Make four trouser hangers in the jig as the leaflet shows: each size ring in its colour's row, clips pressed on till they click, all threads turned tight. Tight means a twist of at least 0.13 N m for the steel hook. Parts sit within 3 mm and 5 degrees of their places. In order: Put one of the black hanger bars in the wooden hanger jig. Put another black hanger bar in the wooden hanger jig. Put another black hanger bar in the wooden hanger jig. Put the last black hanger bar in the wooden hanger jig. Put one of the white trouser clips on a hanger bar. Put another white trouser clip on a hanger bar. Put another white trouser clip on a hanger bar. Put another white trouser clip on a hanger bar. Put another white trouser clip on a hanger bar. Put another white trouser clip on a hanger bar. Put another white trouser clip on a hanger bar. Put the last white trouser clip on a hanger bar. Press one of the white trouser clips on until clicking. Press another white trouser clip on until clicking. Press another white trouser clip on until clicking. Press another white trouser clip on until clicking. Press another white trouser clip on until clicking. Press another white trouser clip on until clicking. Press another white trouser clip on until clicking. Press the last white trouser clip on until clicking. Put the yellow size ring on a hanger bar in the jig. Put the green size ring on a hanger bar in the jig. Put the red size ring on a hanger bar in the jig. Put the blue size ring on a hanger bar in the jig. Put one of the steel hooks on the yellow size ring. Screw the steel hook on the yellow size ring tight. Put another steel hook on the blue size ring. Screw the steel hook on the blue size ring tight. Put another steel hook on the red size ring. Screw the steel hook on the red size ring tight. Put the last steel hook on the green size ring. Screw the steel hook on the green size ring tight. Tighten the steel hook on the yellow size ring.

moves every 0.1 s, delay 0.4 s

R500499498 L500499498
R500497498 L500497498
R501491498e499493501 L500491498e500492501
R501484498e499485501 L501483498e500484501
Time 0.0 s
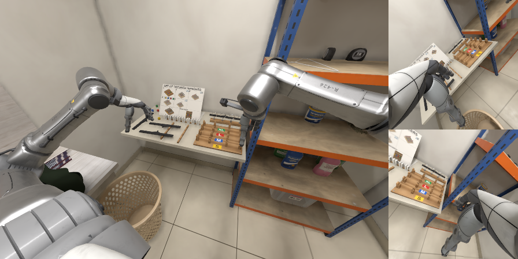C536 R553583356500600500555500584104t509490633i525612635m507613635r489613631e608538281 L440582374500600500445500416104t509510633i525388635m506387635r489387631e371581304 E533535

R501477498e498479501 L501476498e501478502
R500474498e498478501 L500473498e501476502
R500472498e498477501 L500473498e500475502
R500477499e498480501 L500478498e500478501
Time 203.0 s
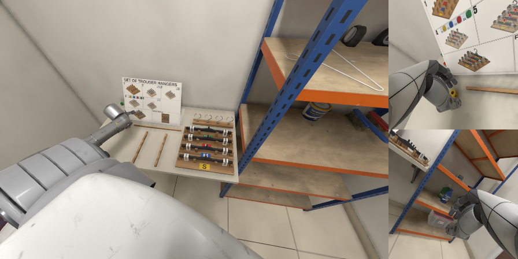C551 R577695194523587544541450577025t515530634i525571635m506572636r489572631e617607153 L384673402501600500549500413038t514476634i526423635m507422636r489457571e381607293 E533551

hold
hold
hold
R502500499 L502499499
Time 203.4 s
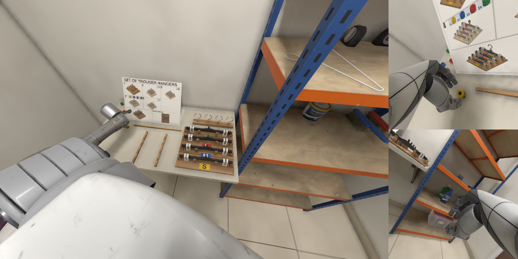C551 R576695194523587544541450577025t515530634i525571635m506572636r489572631e617607153 L378674403500600500553500415038t514476634i526423635m507422636r489457571e381607295 E533551

hold
hold
hold
L501507501
L501514502e505505504
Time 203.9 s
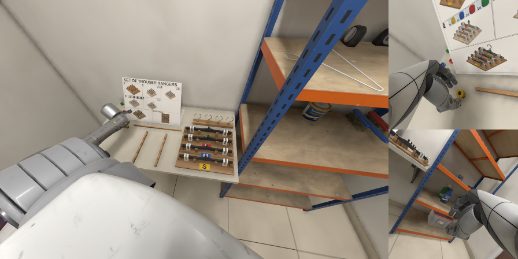C551 R577695194523587544541450577025t515530634i525571635m506572636r489572631e617607153 L379674403500600500553500415038t514476634i526423635m507422636r489457571e382607295 E533551

L502516501e505505503
L501513500
L500508499
L500504499
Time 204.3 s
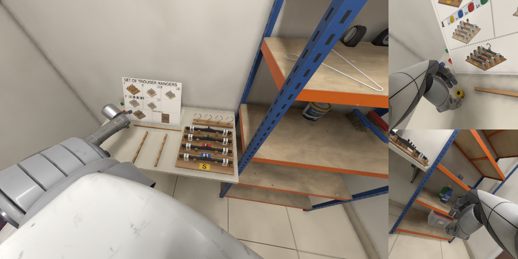C551 R577695194523587544541450577025t515530634i525571635m506572636r489572631e617607153 L379676403500600500553500415038t514476634i526423635m507422636r489457571e382608295 E533551

hold
hold
hold
hold
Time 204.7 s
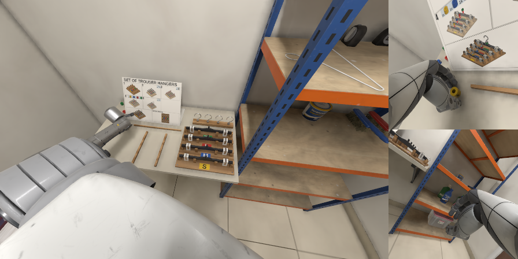C551 R577695194523587544541451577025t515530634i525571635m506572636r489572631e617606153 L379681404500600500553500415038t514476634i526423635m507422636r489457571e384610296 E533551

Lt500497500i500501500m500502500
L500499499500501500500t501494500i500505500m500505500
Li500508500m500505500
Lt501495500i500505500m500506500
Lt501496500i500505500m500506500
Lt501496500i500504500
Lt500495499m500503499
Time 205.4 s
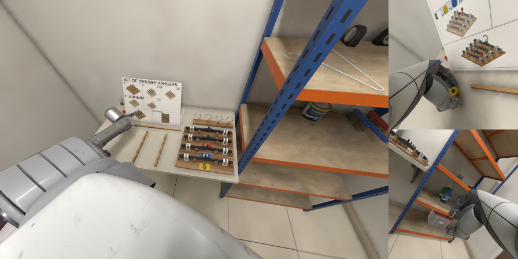C551 R577695194523587544541450577025t515530634i525571635m506572636r489572631e617606153 L379681404500600500552500415034t515474634i526424635m507424636r489457571e384610296 E533551

L501497499501499500500t502480494i498510497m499510496r500500498
L503492497t502476491i498512496m499512495r500500497
L507486495500501500500t501484494i498508497m500509496r500500497
L512487493500502500500t501484495i499509497m500509496r500500497
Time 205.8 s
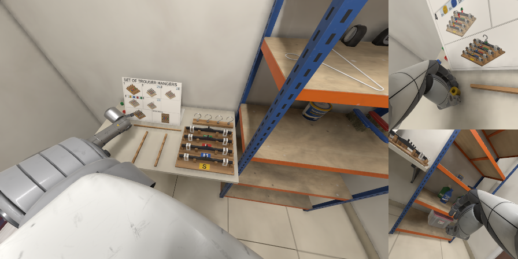C551 R577695194523587544541450577025t515530634i525571635m506572636r489572631e617606153 L379681404500600500552500415021t515468634i526431635m507432636r489457571e384610296 E533551

L518491491500503500500t500486496i499508498m500509497r500500497
L526493486499504500500t500486496m500508497r500500497
L535492482500506500500t500487496i498506498m500507497r500499497
L543491478500507500500t500490497i499505498m500505498r500499497
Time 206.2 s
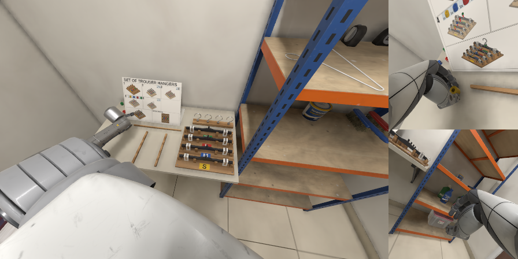C551 R577695194523587544541451577025t515530634i525571635m506572636r489572631e617606153 L381678403500600500552500415014t516464633i526434635m506433635r489457568e383609295 E533551

L548491474499507499500t500492498i499504499r500499497e498503486
L550491474499508499500t499493498i499503499m500504499r500499497e498502488
L550491474500508500500t499494498e500504490
L551491474500508500500t499495499i499502499m500503499r500498499
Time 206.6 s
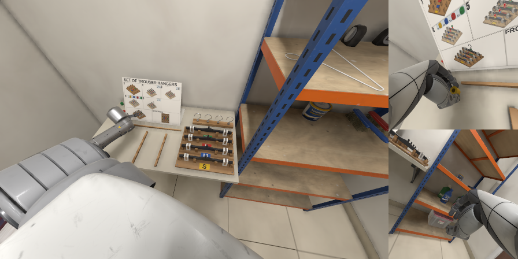C551 R577695194523587544541451577025t515530634i525571635m506572636r489572631e617606153 L391675398500600501547501412015t516465634i526434635m507434635r489456565e382610290 E533551

L551491474499508499500t499496499r500499500
L551491474499509499500t499493498i500503499m500504498
L551491474499509499500t499492498
L550491474499508500500t499491497i500504499e509509502
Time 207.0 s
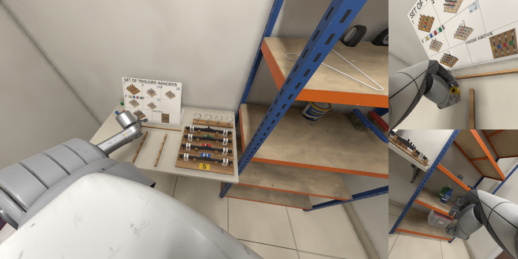C551 R577695194523587544541450577025t515530634i525571635m506572636r489572631e617606153 L412671387499600501537501407016t516465634i525434635m507433635r489455561e382612284 E533551

L550490474499508500500t499489497i499505499m500505498e511509505
L551491474499508499500t499489497r500500499e514512506
L551491475499508499500t499488497m500506498e517514507
L551491475499508500500t499489497e520515509
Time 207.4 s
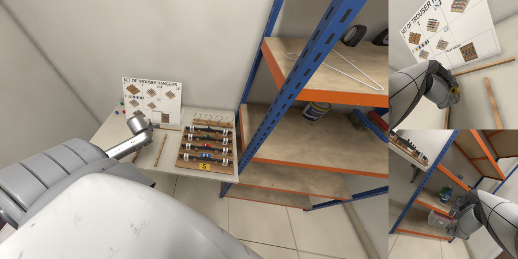C551 R577695194523587544541450577025t515530634i525571635m506572636r489572631e617606153 L434667376500600501525501403016t516466634i526434635m507433635r489454561e385616282 E533551

L551491475499509500500t499491497m500505498e523516509
L551491474500509499500t498494498i499503499m500504498e526517510
L550491474500508499500t498496499i499502499m500503499r500500501e528518511
L550490474499508500500t498497499m500502499r500500502e532518512
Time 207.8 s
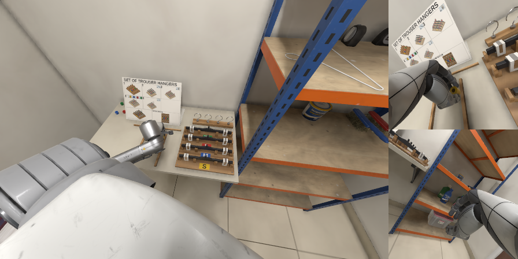C551 R577695194523587544541450577025t515530634i525571635m506572636r489572631e617606153 L455663365500600500514500401015t516465634i526434635m507433635r489454560e391621284 E533551

L550490475499508500500t498493498i499503499m500504499e535517512
L550491475499508500500t499490497i499504499m500505498e538517511
L549491474499508499500t499487497i499505499m500506498r500500499e540516511
L548491475499508499500t499487496i499506498e540514510
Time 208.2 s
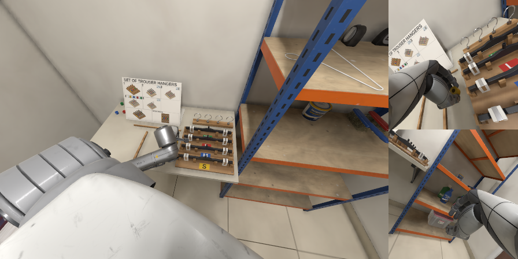C551 R577695194523587544541451577025t515530634i525571635m506572636r489572631e617606153 L477659354500600501502501400016t516466634i526434635m507433635r489454560e401628288 E533551

L544491477499508500500t499488496e540511509
L534493482500506500500t498492498i500504499m500505498e532508506
L523495487500504499500t498494498i500503499m500504498e522505504
L515496492499503499500t498494498
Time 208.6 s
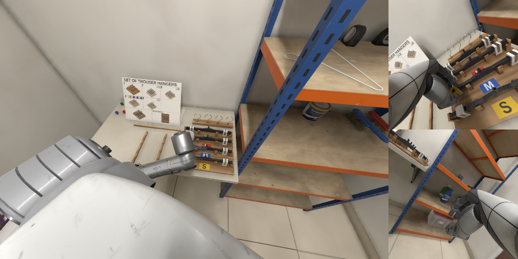C551 R577695194523587544541451577025t515530634i525571635m506572636r489572631e617606153 L498655343500600500490500400016t516465634i525434635m507433635r489454562e417636293 E533551

L511497494t498494498m500503499
L505498497t498492498m500504499
L501499498t499488497i499505499m500506498
L499500499500501500500t499486496i499506498m499507497
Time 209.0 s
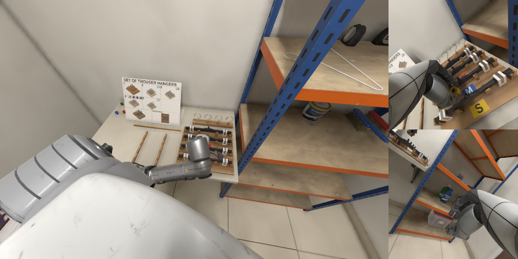C551 R576695194523587544541451577025t515530634i525571635m506572636r489572631e616606154 L514652336500600501482501402016t516465634i526434635m507433635r489454561e431640296 E533551

Lt499487496
Lt498490497i499505499m500506498
Lt498492498i499504499m500505498
Lt498492498
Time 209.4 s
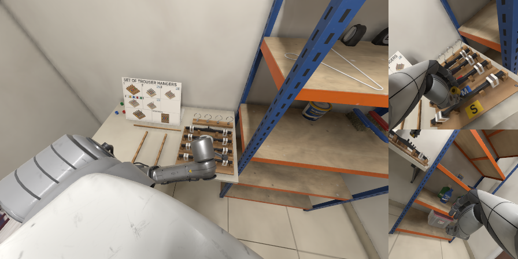C551 R577695194523587544541451577025t515530634i525571635m506572636r489572631e616606153 L517652334500600500480500402016t516465634i526434635m507433635r489454561e435640296 E533551

Lt497494499i499503499m500504499
L497500500t497495499i499502500m500502500
Lt498497499i499501500r500500502
Lt498498499i500501500m500501499r500501503
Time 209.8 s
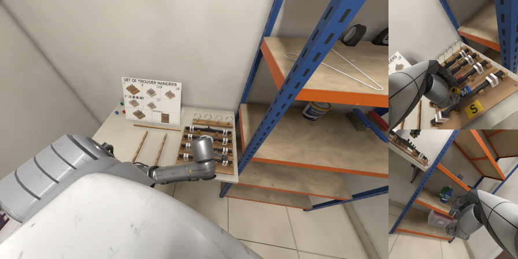C551 R577695194523587544541451577025t515530634i525571635m506572636r489572631e617606153 L517652334499600500479500402015t516465634i526434635m507433635r489454561e435640296 E533551

L498499500t499498499i500501499r500501504
Lt499498499r500501504
Lt499498500m500501500r500501503
Lt499494499i499502500m500503500r500501502
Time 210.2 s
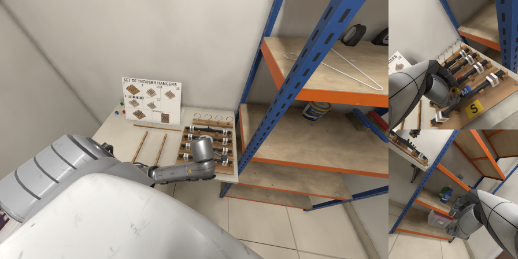C551 R577695194523587544541451577025t515530634i525571635m506572636r489572631e616606153 L517652334500600500479500402017t516466634i526434636m507433636r489454561e434640296 E533551

Lt500489497i499504499m500505498r500500499
Lt500486496i499506498m500507497r500499497
Lt499491498i499504499m500505498
Lt499494499i499503500m500503499r500499497
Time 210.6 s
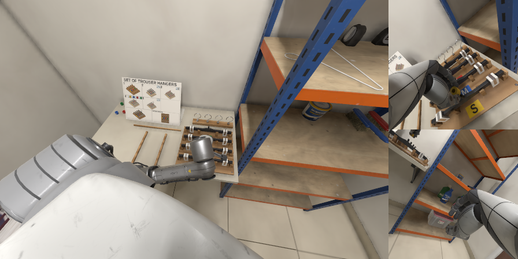C551 R577695194523587544541451577025t515530634i525571635m506572636r489572631e616606153 L517652334500600500479500402018t516467634i526434635m507433635r489455566e434640296 E533551

Lt499496499i499502500m500502499
Lt499497499i500501499r500500499
L498502499t498498499i500501499m500501499r500501502
L498507499502500500500t499498500m500501500r500501503
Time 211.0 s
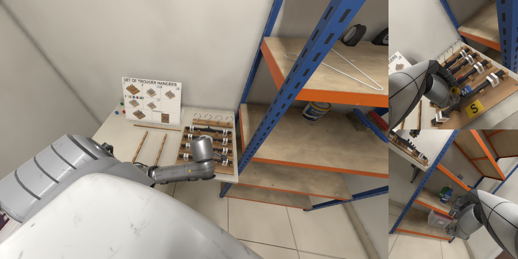C551 R577695194523587544541451577025t515530634i525571635m506572636r489572631e616606153 L517652334500600500479500402015t516465634i526434635m507434635r489455564e434640296 E533551

L498512498t499499499r500501504
L498513498t499496499
L498512500t499497499
L498509500t499496499m500502499
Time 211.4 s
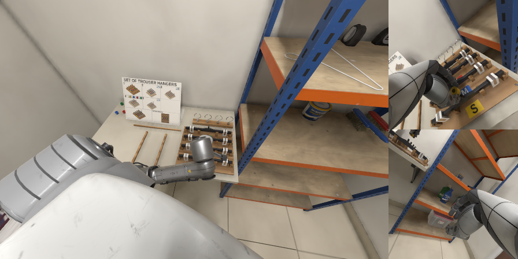C551 R577695194523587544541451577025t515530634i525571635m506572636r489572631e616606153 L517652334500600500479500402017t516466634i526434635m507433635r489455563e434640296 E533551

L498506500t499494499i499502500m500503499r500500499
L499504500t499494499r500499498
L499503500t499495499r500499497
Lt499497499i500502499
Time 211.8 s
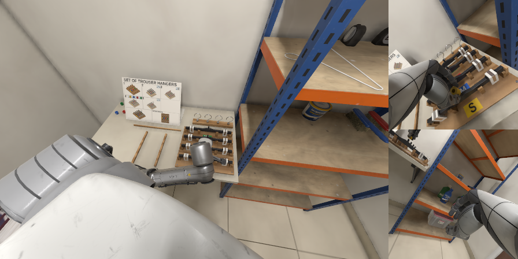C551 R577695194523587544541450577025t515530634i525571635m506572636r489572631e617606154 L517658334499600501479501402017t516466634i526434635m507433636r489456567e431640294 E533551

Lt498498499m500502499r500501500
Lt499498499i500501499r500501502
Lt499498499m500501499
Lt499497499r500500502
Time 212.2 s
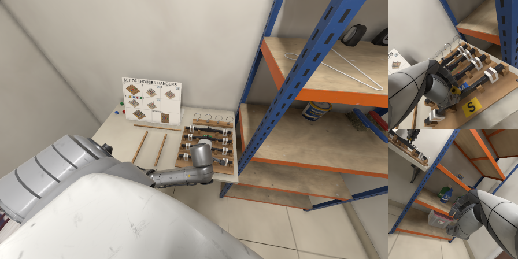C551 R577695194523587544541451577025t515530634i525571635m506572636r489572631e617606153 L517660334499600501479501402017t516466634i525433636m507433636r489455565e430640293 E533551

Lt499493498i499503500m500503499
L499502500t500496499i500502500m500502499r500500499
L499507500t499500500i500501500m500501500r500500499
L498509499t500501500i500499499m500499500
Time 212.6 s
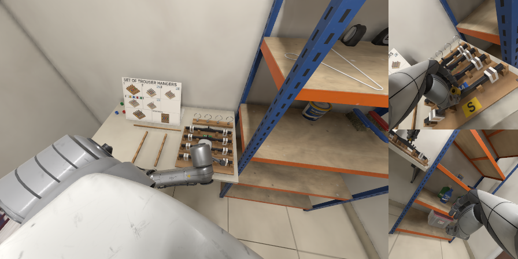C551 R577695194523587544541451577025t515530634i525571635m506572636r489572631e617606153 L516660334499600501479501402017t516467634i526434635m507433635r489456565e430640293 E533551

Lt500502500
Li500498500m500498500
L499499500t500502500i500498500m500498500
L499494500t499504500i500495500m500495500e499498505
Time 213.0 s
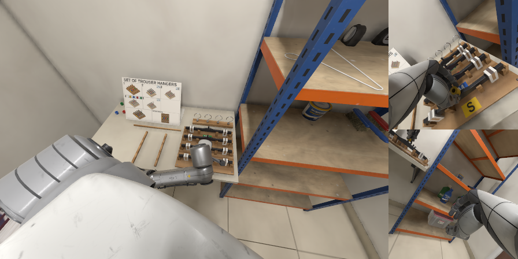C551 R577695194523587544541451577025t515530634i525571635m506572636r489572631e616606153 L517661334499600501479501402017t516466634i526434635m507433635r489456565e430640292 E533551

L499484500t499507500i500493500m500492500r500501503
L499471500i500494501r500501504
L499460500i500496501r500500504
L499455500r500500503
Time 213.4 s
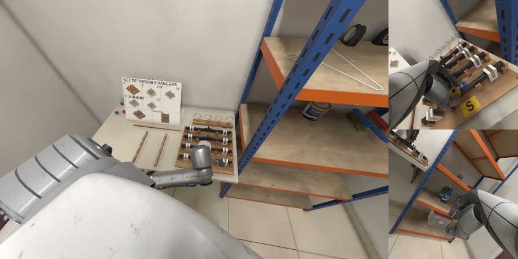C551 R577695194523587544541450577025t515530634i525571635m506572636r489572631e617606154 L516663334499600501479501402021t515468634i526432635m507431635r489456565e429640292 E533551

L500455499e532505505
L500461500500500500500e547514476
L499471499e555517454
L498482498e545512458
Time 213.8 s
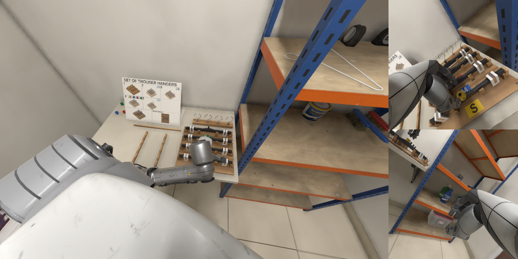C551 R577696194523587544541450577025t515530634i525571635m506572636r489572631e616607154 L516652334500600502479501402035t514475634i526424635m507423635r489457569e433640296 E533551

Le524504479
hold
hold
hold
